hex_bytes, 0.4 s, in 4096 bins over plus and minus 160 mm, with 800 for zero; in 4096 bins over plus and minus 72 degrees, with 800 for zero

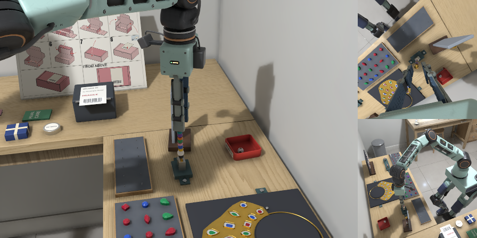R -5 441 722, 0 100 0, 22 1 98, 30. Base. Camera 594, -1 52 85, 100 2 0

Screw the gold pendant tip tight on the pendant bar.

7F68027FD80B7F6394C8A800800800
